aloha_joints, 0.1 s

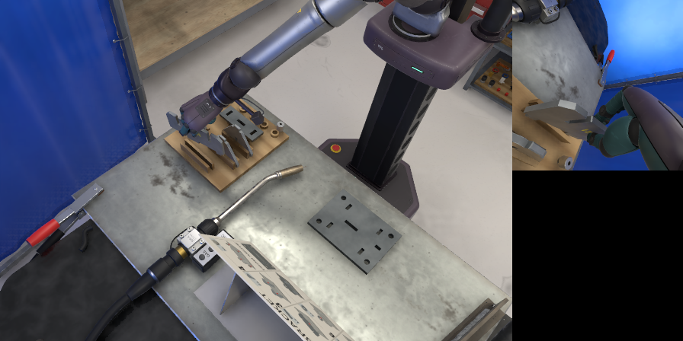R joints 0 60 -29 87 -44 -9 33, 647 -252 143, -1 -45 -89, 100 -2 0, 3, tips 14 34 125, 24 49 125, 6 54 125, -10 43 56, -22 42 51. Torso joints 805. Base. Camera 1091 375 1072, -42 -37 -83, -70 71 3
[0.001, 1.055, -0.505, 1.518, -0.766, -0.166, 0.568, 0.03, 0.014, 0.034, 0.125, 0.024, 0.049, 0.125, 0.006, 0.054, 0.125, -0.010, 0.043, 0.056, -0.022, 0.042, 0.051, 0.805, 0.000, 0.000, 0.000]

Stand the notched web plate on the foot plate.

[-0.230, 0.992, -0.640, 1.667, -0.631, -0.155, 0.585, 0.00, 0.019, 0.057, 0.117, 0.020, 0.038, 0.121, 0.005, 0.046, 0.121, -0.010, 0.043, 0.055, -0.022, 0.042, 0.051, 0.806, 0.000, 0.000, 0.000]
